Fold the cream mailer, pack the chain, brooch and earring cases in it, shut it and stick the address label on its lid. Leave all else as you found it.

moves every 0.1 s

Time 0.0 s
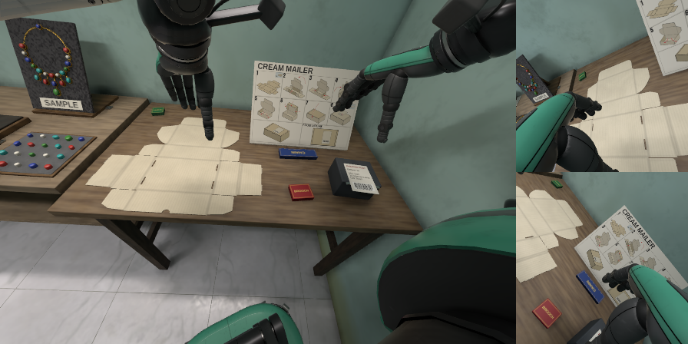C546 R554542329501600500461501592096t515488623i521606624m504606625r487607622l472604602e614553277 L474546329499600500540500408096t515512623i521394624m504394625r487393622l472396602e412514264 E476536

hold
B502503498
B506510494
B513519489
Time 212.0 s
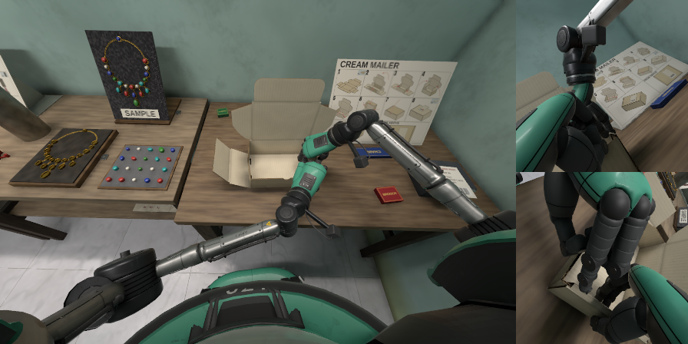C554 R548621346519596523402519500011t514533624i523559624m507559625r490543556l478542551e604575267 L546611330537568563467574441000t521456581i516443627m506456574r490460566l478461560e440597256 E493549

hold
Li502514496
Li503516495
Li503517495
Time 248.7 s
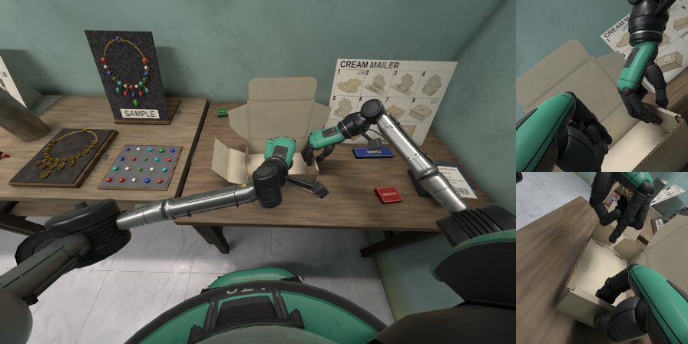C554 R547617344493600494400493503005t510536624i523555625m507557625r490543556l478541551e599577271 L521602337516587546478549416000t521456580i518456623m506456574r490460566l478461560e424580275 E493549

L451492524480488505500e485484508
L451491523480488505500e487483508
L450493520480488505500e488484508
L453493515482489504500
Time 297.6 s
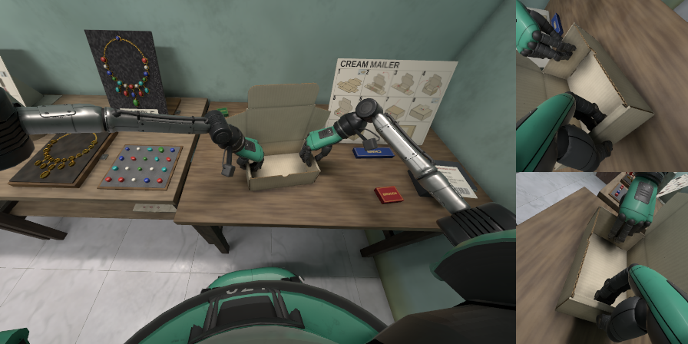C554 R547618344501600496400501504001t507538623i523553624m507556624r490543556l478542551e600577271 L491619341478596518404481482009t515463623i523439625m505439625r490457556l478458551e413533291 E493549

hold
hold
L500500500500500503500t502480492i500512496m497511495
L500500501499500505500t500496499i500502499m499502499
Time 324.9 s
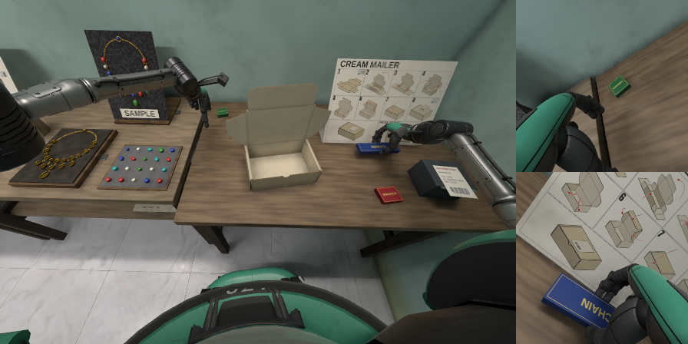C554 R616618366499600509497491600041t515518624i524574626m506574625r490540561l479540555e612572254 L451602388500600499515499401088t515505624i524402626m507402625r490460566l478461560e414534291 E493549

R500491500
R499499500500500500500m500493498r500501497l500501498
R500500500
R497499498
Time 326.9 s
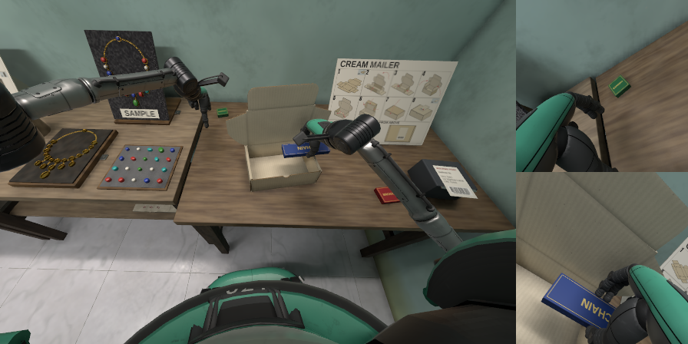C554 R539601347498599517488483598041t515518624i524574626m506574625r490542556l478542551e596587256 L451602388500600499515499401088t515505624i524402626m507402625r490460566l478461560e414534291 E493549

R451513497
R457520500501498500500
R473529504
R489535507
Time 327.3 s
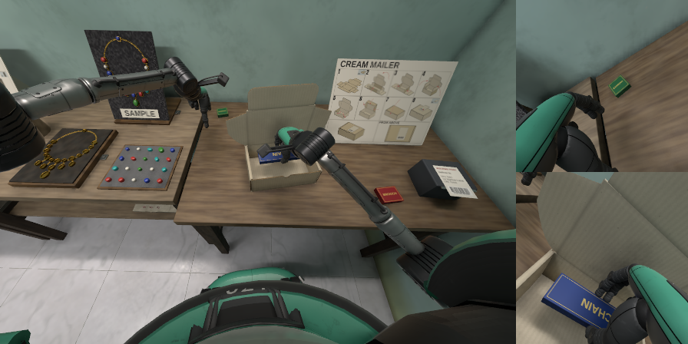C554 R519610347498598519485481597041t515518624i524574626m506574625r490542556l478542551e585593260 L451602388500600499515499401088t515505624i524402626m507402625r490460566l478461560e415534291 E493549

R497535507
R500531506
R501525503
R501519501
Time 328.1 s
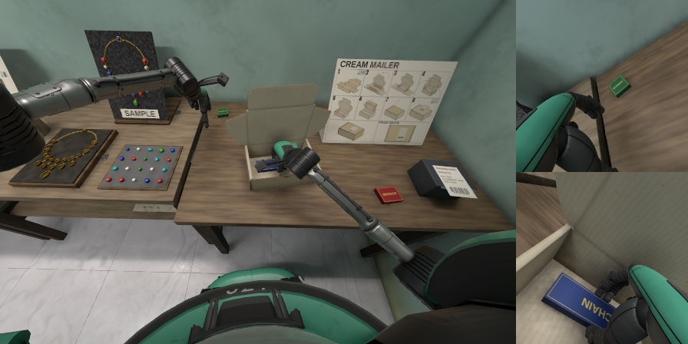C554 R518625350497598519485481597041t515518624i524574626m506574625r490542556l478542551e583595257 L451602388500600500515499401088t515505624i524402626m507402625r490460566l478461560e414534292 E493549

Rt500508499i500496499m500496499
Rt500500501i500499500m500499500
Rt500499500i500501500m500501500
Rt500499500i500502500m500502500
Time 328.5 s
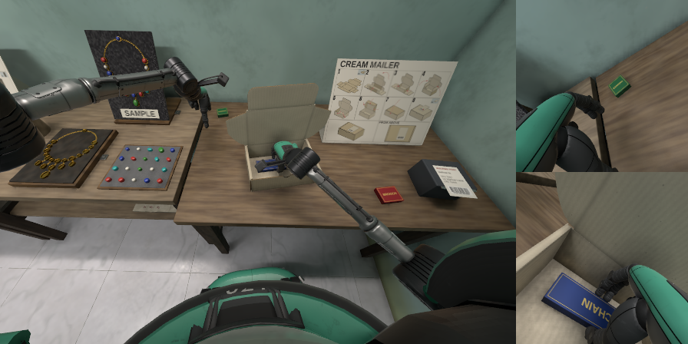C554 R518626350497598519485481597044t515517624i524575626m506575625r490542556l478542551e583595256 L451602388500600499515499401088t515505624i524402626m507402625r490460566l478461560e414534291 E493549

Rt500498500i500502500m500502500
Rt500497500i500502500m500503500
Rt500490500i500508500m500509500r500500503l500499503
Rt500482499i500513499m500517499r500499504
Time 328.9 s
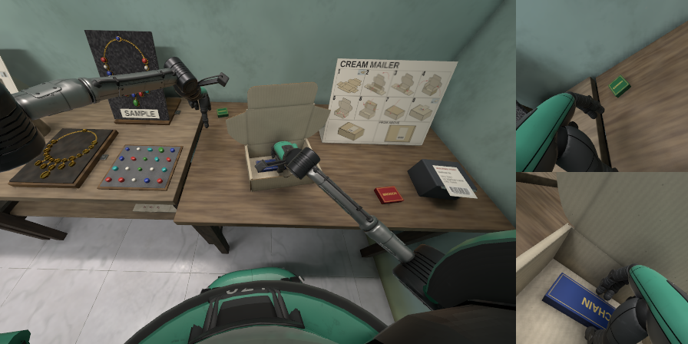C554 R518626350497598519485481597051t515515624i524582626m506581626r490542558l478541553e583595256 L451602388500600499515499401088t515505624i524402626m507402625r490460566l478461560e414534291 E493549

Rt500474499i500516500m500524499r500497504l501498506
Rt501471498i500517500m500528497r500499505
Rt501468493i500510501m500530496r500500504l500500503
Rt501474491i500506499m500529494r500501503l500500502
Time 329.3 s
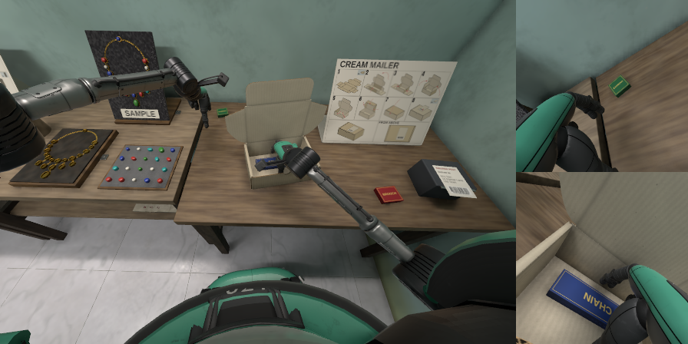C554 R518626349497598518485481597096t516483621i524601626m506610624r490541563l478540558e583595257 L451602388500600500515500401088t515505624i524402626m507402625r490460566l478461560e414534292 E493549

Ri500503499m500518495r500500502
Rt502496498m500509497r500500502
Rt501499500m499506498l500500501
Rt502501501m499504499r500500501
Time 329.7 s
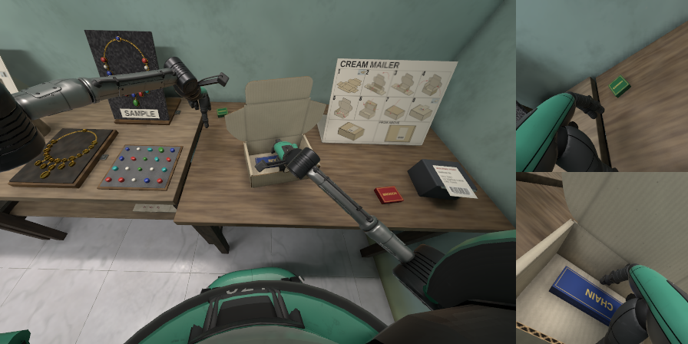C554 R518626349497598519485481597096t516481620i524601626m506614623r490541566l478539559e583595256 L451602388500600500515499401088t515505624i524402626m507402625r490460566l478461560e414534292 E493549

Rt500505502m500497501
R500501500t499510504i500501500m500491503
R500500499t499516506i500498501m500487503r500500497l501500498
R500499497t502506503i500503499m500494501r500499500l501500500
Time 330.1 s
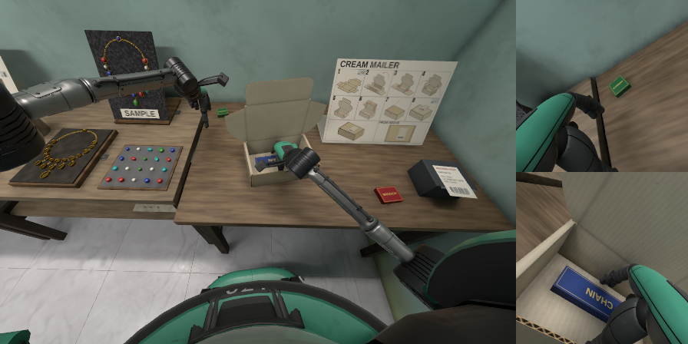C554 R518625349497598518485481597096t515490624i524600626m506604626r490541564l479539558e583595256 L451602388500600500515499401088t515505624i524402626m507402625r490460566l478461560e414534292 E493549

R501492496t500504501r500500501
R501479495e506497502
R502465493501499500500t499499500e508494506
R503455490500497500500e509492509
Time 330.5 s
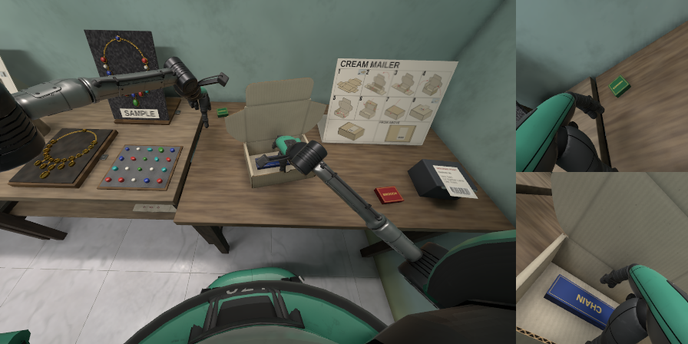C554 R519615346497598519484481597096t515491624i524602625m506605625r490540566l479539559e585594257 L451602388500600499515499401088t515505624i524402626m507402625r490460566l478461560e414534291 E493549

R505459490500491499500
R509472494499483498500
R512486498499476497500
R513493501499474497500t500499500
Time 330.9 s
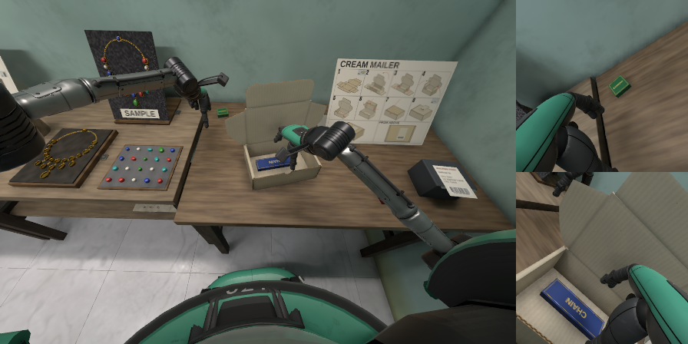C554 R523605344496598517458482589096t515490624i524602625m506605625r490540566l479539559e594587260 L451602388500600499515499401088t515505624i524402626m507402625r490460566l478461560e414534291 E493549

R513497501499474498500
R513498501498475498500
R513498501499475498500
R513498502499474498500
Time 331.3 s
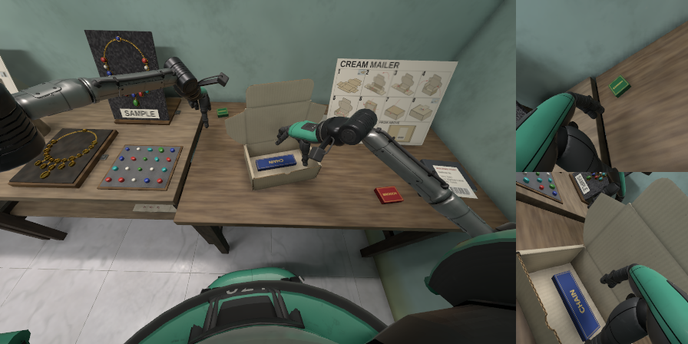C554 R528604344494599514427486567096t515489623i524602625m506605625r490540566l479539559e605577262 L451602388500600499515499401088t515505624i524402626m507402625r490460566l478461560e414534291 E493549

R513499502499474498500
R513498502499475498500
R513498502499475498500
R513498502499474497500
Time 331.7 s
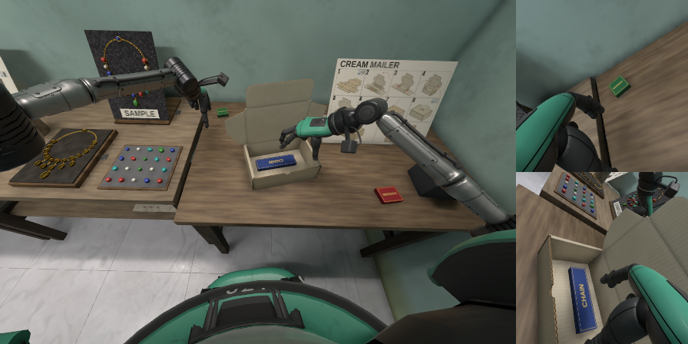C554 R533603345493599510409490540096t515489623i524602625m506605625r490540566l479539559e607572266 L451602388500600499515499401088t515505624i524402626m507402625r490460566l478461560e414534291 E493549

R512499501499474497500
R512499501499475497500
R512499501498475497500
R512498501498474497500
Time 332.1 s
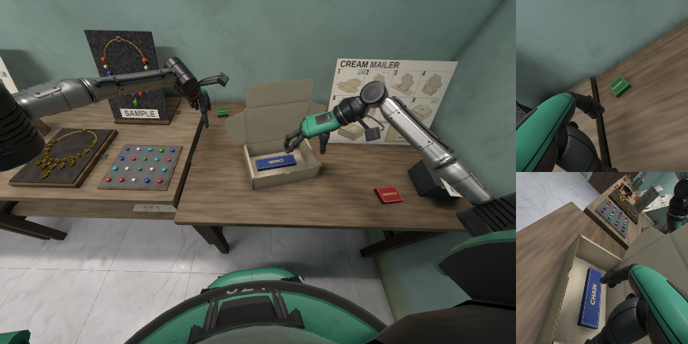C554 R539603345494600505400494498096t515489623i524602625m506605625r490540566l479539559e604570273 L451602388500600500515499401088t515505624i524402626m507402625r490460566l478461560e414534291 E493549

R512498501499474497500
R511499501499475497500
R511499500499475497500
R512498500499475497500
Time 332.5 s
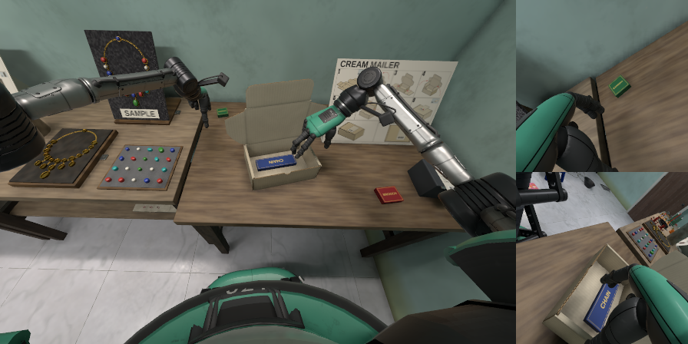C554 R544602345497600502408498461096t515489623i524602625m506605625r490540566l479539559e599568281 L451602388500600499515499401088t515505624i524402626m507402625r490460566l478461560e414534291 E493549

R512499501499475497500
R511499501499474497500e489487519
R509499500499480497500e494486515
R505499500500491498500
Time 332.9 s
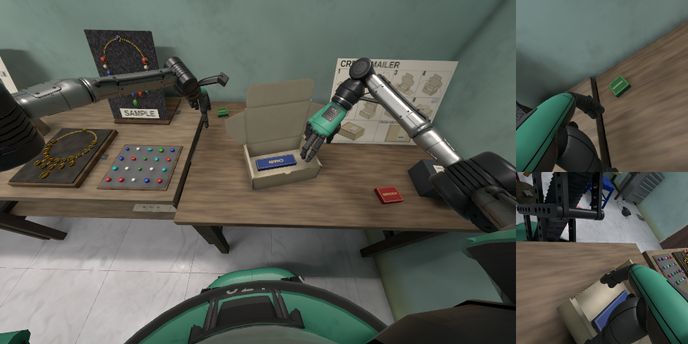C554 R548602345500600500425500434096t515489623i524602625m506605625r490540566l479539559e595563288 L451602388500600499515499401088t515505624i524402626m507402625r490460566l478461560e414534291 E493549

R501499500500498499500
hold
hold
L499500499
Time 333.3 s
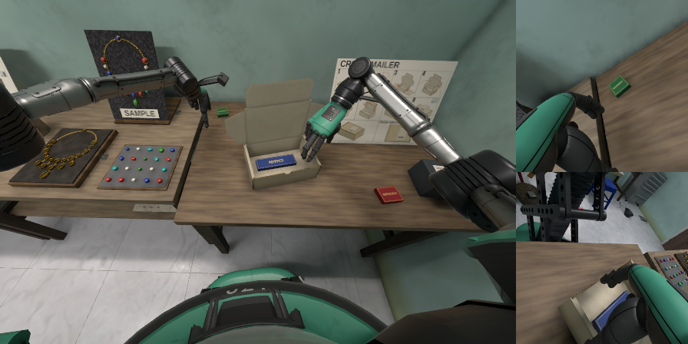C554 R548602345500600500425500434096t515489623i524602625m506605625r490540566l479539559e594563289 L451602388500600499515499401088t515505624i524402626m507402625r490460566l478461560e414534291 E493549

L497500499 B500500499
L496499498500499500500 B501500497
L495499497 B501500495
L493500496500498500500 B501500493
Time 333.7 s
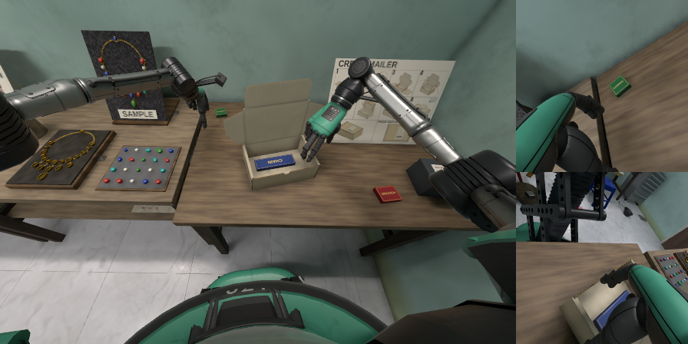C554 R548602345500600500425500434096t515489623i524602625m506605625r490540566l479539559e594563289 L449602387500600500517499401088t515505624i524402626m507402625r490460566l478461560e413534290 E493549

L490500495 B502500492
L489499494500498500500 B503500490
L487500493500498500500 B502500489
L486501492500497500500 B502500487
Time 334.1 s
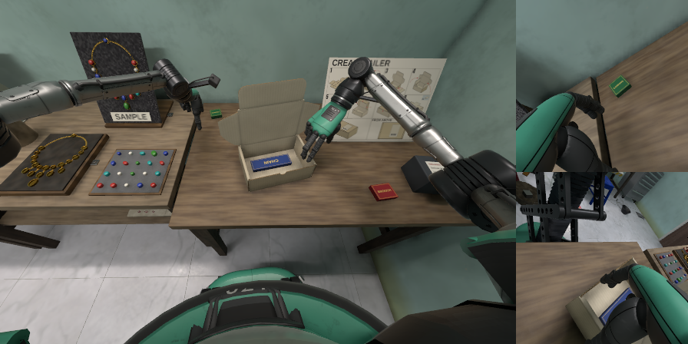C554 R548602345500600500425500434096t515489623i524602625m506605625r490540566l479539559e594563289 L444602385500600500520500402088t515505624i524402626m507402625r490460566l478461560e408533288 E493549

L484500490500497500500 B503500486
L483499490500497500500 B504500484
L481500490499497500500e486495491 B504500483
L480500489499496500500e486494490 B504500482
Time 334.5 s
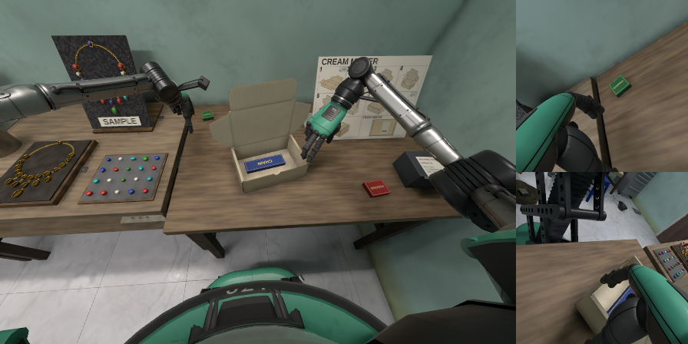C554 R548602345500600500425500434096t515489623i524602625m506605625r490540566l479539559e594563289 L437602381500600500524500403088t515505624i524402626m507402625r490460566l478461560e402532285 E493549

L479499487500496500500e484496488 B504500481
L478499485500496500500e482497485 B504499480
L477500484500496500500e483498486 B505499479
L477500484500496500500 B505500478
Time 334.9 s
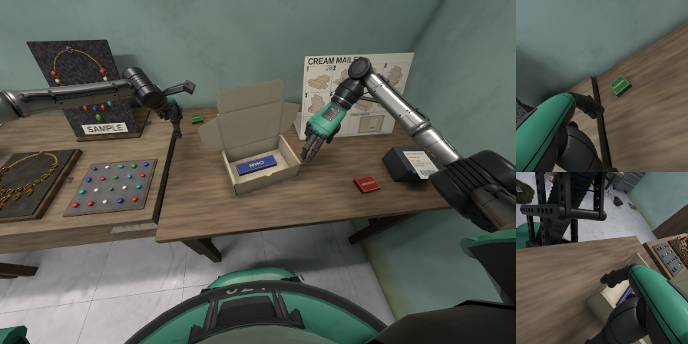C554 R548602346500600500425500434096t515489623i524602625m506605625r490540566l479539559e594563290 L427602374500600500531500405088t515505624i524402626m507402625r490460566l478461560e395531278 E493549

L477500484499496500500 B505500477
L476501482499495500500 B505500477
L476499481500495500500 B505500476
L476499481500495500500 B505500476
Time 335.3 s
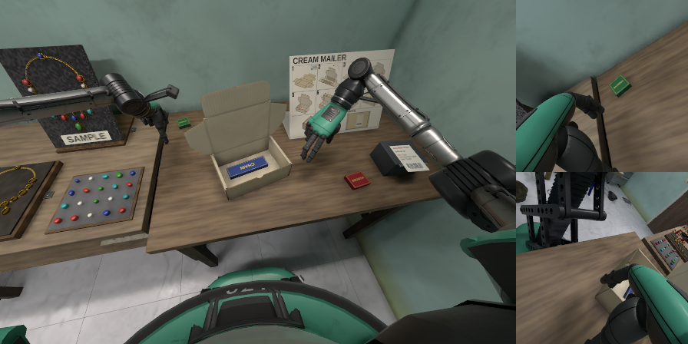C554 R548602345500600500425500434096t515489623i524602625m506605625r490540566l479539559e594563289 L417602366500600500537500407088t515505624i524402626m507402625r490460566l478461560e387531270 E493549

L476499480499495500500 B505500476
L476500480499495500500e486496480 B506500475
L476500479500495500500 B506500475
L477500479500495500500 B505500475
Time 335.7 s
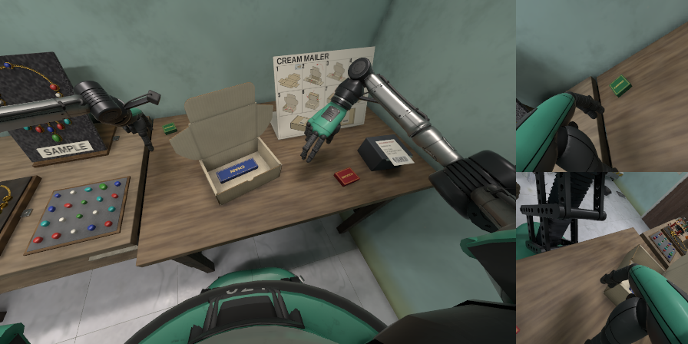C554 R548602345500600500425500434096t515489623i524602625m506605625r490540566l479539559e594563289 L406602358500600500544500410088t515505624i524402626m507402625r490460566l478461560e381530261 E493549

L477500478500495500500 B505499475
L478499478500495500500 B506499475
L479499478499496500500 B505500476
L480500479499496500500 B505500477
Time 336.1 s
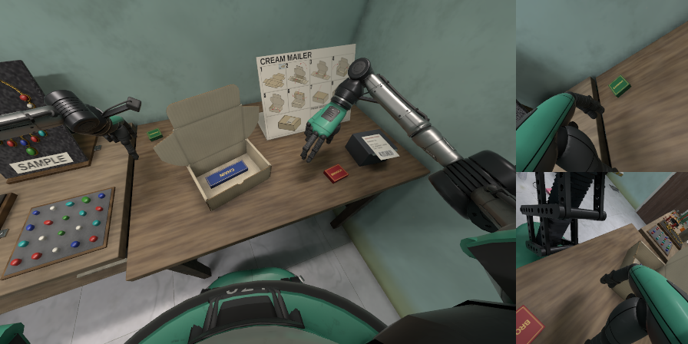C554 R548602345500600500425500434096t515489623i524602625m506605625r490540566l479539559e593563289 L397602348500600500550500413088t515505624i524402626m507402625r490460566l478461560e376531251 E493549

L480500478500495500500 B505500477
L481500478500495500500 B505500478
L483500479499496500500 B504500479
L483499480499496500500 B505500480
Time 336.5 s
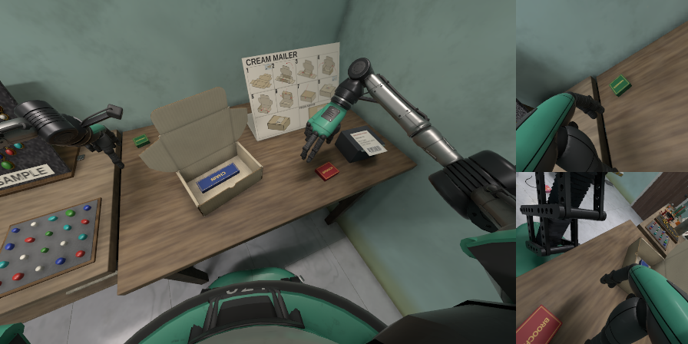C554 R548602345500600500425500434096t515489623i524602625m506605625r490540566l479539559e594563289 L389602339500600500556500417088t515505624i524402626m507402625r490460566l478461560e373531241 E493549

L485499481500496500500 B505500480
L486500482500497500500 B504500481
L487501483500497500500 B503500483
L488500483500497500500 B503500484
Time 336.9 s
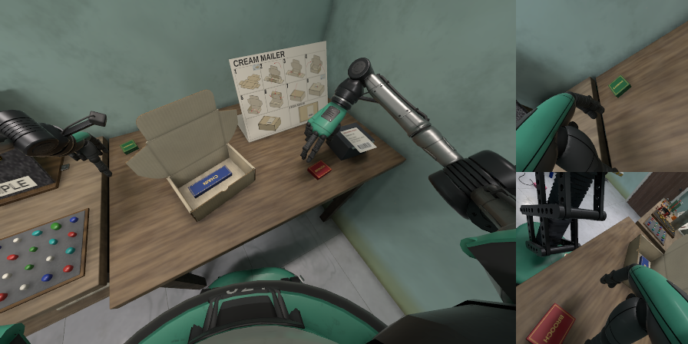C554 R548602345500600500425500434096t515489623i524602625m506605625r490540566l479539559e594563289 L384602332500600500560500420088t515505624i524402626m507402625r490460566l478461560e371532234 E493549

L489499484500497500500 B503499485
L491499487499497500500 B503500487
L492500488499497500500 B503500489
L492500489 B503500490
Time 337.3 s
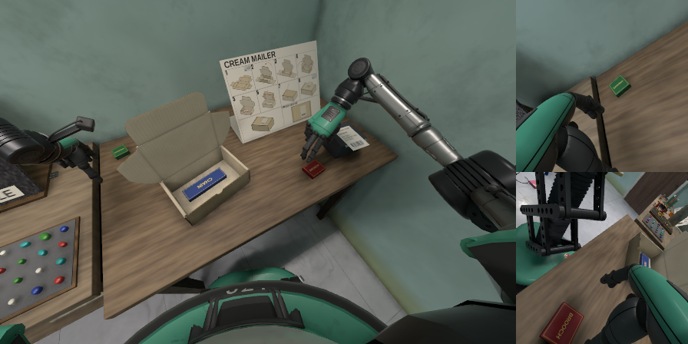C554 R548602345500600500425500434096t515489623i524602625m506605625r490540566l479539559e594563289 L379602326500600500563500423088t515505624i524402626m507402625r490460566l478461560e370533227 E493549

L493500491500499500500 B502500491
L496499493500499500500 B501500492
L497500494500499500500 B501500494
L498500496500499500500
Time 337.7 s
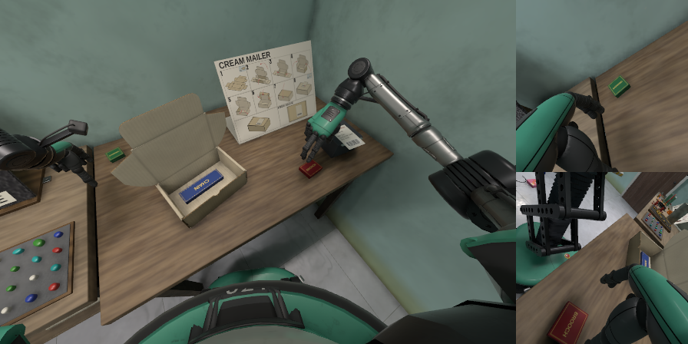C554 R548602346500600500425500434096t515489623i524602625m506605625r490540566l479539559e594563289 L377602323500600500564500423088t515505624i524402626m507402625r490460566l478461560e370533224 E493549

L498500498 B500500498
hold
hold
hold
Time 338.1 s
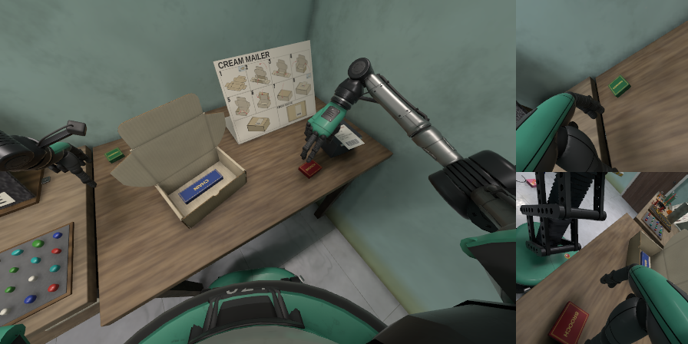C554 R548602345500600500425500434096t515489623i524602625m506605625r490540566l479539559e594563289 L377602323500600500565500424088t515505624i524402626m507402625r490460566l478461560e370533224 E493549

hold
Rt500503501i500499500m500497500 L491505519500499500500t500498500i500502500m500502500
Ri500501500m500499500 L483510537500497500500t500495500i500504500m500505500
Rt500508502i500499500m500496501r500500499l500500499 L480512545500496500500i500504500m500505500
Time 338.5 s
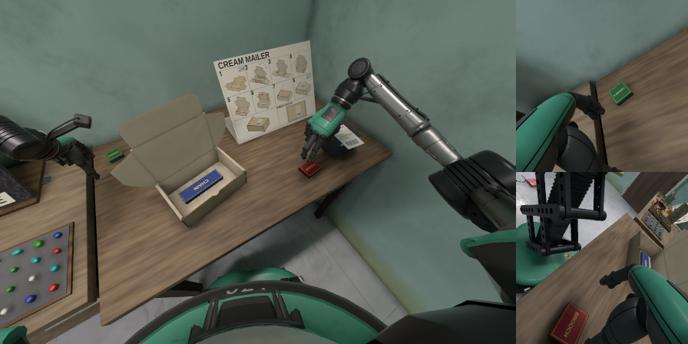C554 R548602346500600500425500434095t515491624i523600626m506603625r490540566l479539559e594563289 L373604330501600500566499425083t515502625i524404626m507404625r490460566l478461560e371533232 E493549

R500504501t500503500i500500499m500497500r500499500l500499500 L479511546500496501500t500496500i500504500
R501520501500502500500t500503500i500502499m500497500r500500499 L479510545501497501500t500492501i500504501m500504500r500500499l501500499
R501538502500503500500t499498499r500500501l500500501 L479511544501497501500t500499500i500501500m500501500r499500500l501500500e515501546
R501545502500503500500t499501500i500506498m500499500 L480515542501497501500t500495500i500502500m500503500r500500499l500500499e518505545
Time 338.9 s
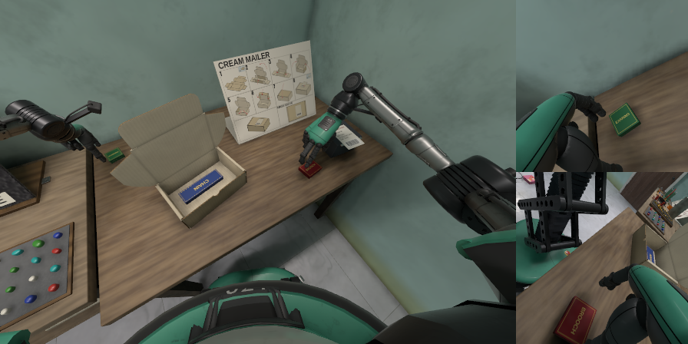C554 R549611346500600500424500435087t515496625i523597627m506600625r490540566l479539560e593565288 L365610349501600499570499428072t515496625i524409626m507409625r490460566l479461559e376534251 E493549

R500543502t500506501i500503499m500496500r500500499l500501499 L483518539501497501500t500488500i500506500m500506500r500500497l500500498
R500536501t500499500i501504499m501500500r499500500l500500499 L489528525t500501500i500499500m499500500r500500501l500500501
R500527500m500501500 L494532512t500507499m500496500l500500501
R500514499i501504498r500500501l500500501 L498531502t500509499r500500502
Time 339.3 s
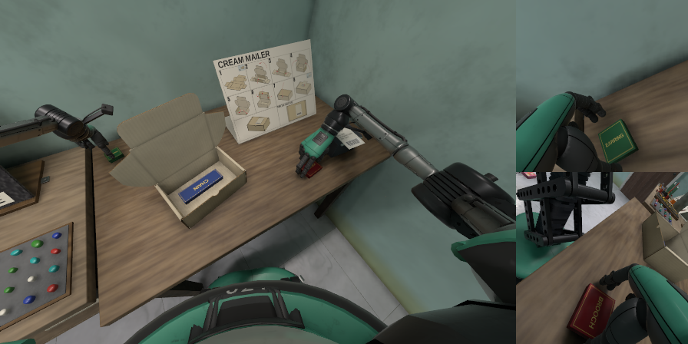C554 R549626346500600500423500436088t515496625i524599626m507599625r490540566l479539559e590570287 L359620360501600499572499430070t515494625i524409626m506410625r490460566l478461560e383539264 E493549

Ri500503499 L500524499m500498500
Ri500502499 L500513499
R501500500
hold
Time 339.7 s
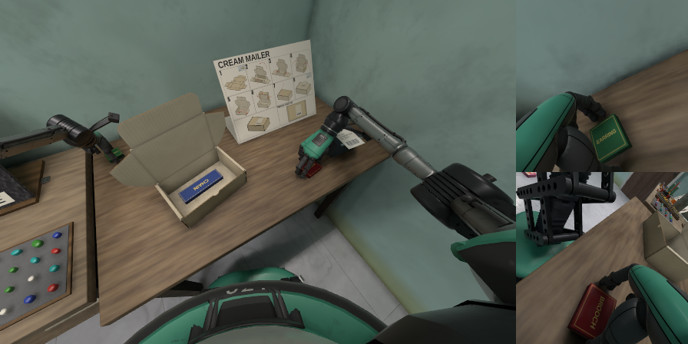C554 R549627346500600500423500436089t515495625i524598627m506599625r490540566l478539560e590570287 L359627360500600500572500430075t515498624i524408626m506408625r490460566l478461560e385542266 E493549

R500500500
Rt500502500m500497500 Lt500496500i500501500m500503500
R500499500500501500500t500504500i500502499m500495500 L500500500501499500500t500494500i500503500m500505500
R500499500t500504500i500502499m500495500 Lt500494500m500505500
Rt500504500m500495500 Lt500495500i500503500m500505500
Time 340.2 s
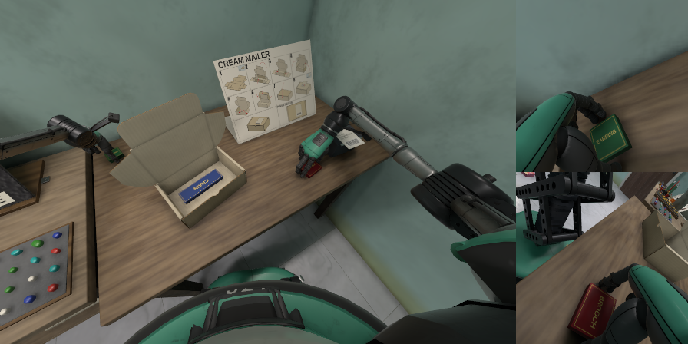C554 R549627346500600500422500437081t515499625i523595627m506594625r490540566l478539560e590570287 L359627361500600501572500431065t515492624i524411626m506413625r490460566l478461560e385542266 E493549

Rt500504500i500504498m500495500 L500499500t500495500i500503500m500505500
Rt500504500m500495500 Lt500495500m500505500
Rt500503500i501509498m500495500 Lt500495500i500503500m500505500
Rt500503500m500495500 Lt500496500i500503500m500505500
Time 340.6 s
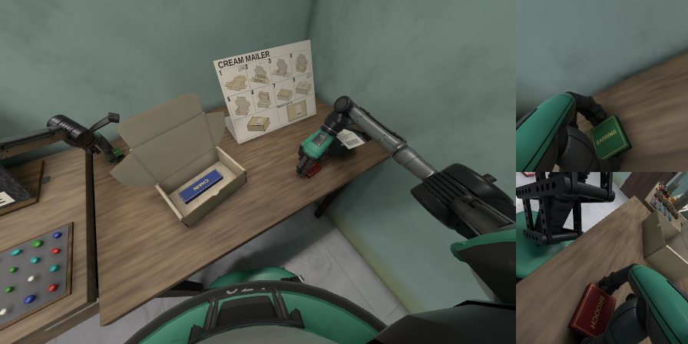C554 R549627346500600500422500437075t515503625i523599626m506588625r490540566l478539560e590570287 L359626361500600501572500431055t515487624i524414626m506420625r490460566l478461560e385542266 E493549

Rt500503500m500495500 Lt500496500i500503500m500505500
Rt500499500i500503499m500499500 Lt500496500i500503500m500502500
Rt500505500i500499500m500498499r500500499l501500499 Lt500501500i500504500m501500500
Rt500511500i500496501m500495499r500500497l501500497 Li500504500
